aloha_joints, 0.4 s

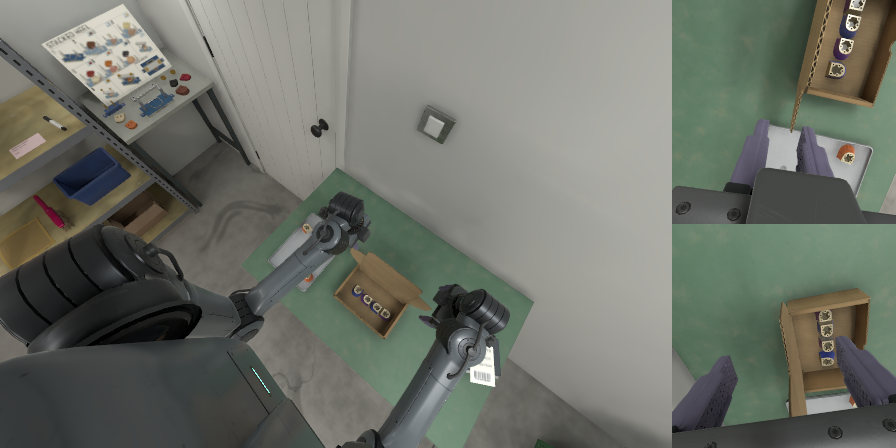R joints 3 -9 -10 101 3 -102 -90, 447 -106 248, 3 16 -99, -99 -12 -5, 94. L joints -4 -6 -5 112 19 -101 -96, 421 180 253, 12 -18 -98, -98 -16 -9, 30. Torso joints 697. Base. Camera 199 43 986, 26 29 -92, 73 -68 0
[-0.078, -0.105, -0.080, 1.949, 0.336, -1.758, -1.679, 0.32, 0.054, -0.154, -0.168, 1.765, 0.049, -1.789, -1.569, 1.00, 0.697, 0.000, 0.000, 0.000]

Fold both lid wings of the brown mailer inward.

[-0.086, -0.151, -0.035, 1.940, 0.322, -1.790, -1.738, 0.32, 0.054, -0.154, -0.168, 1.765, 0.049, -1.788, -1.569, 1.00, 0.697, 0.000, 0.000, 0.000]
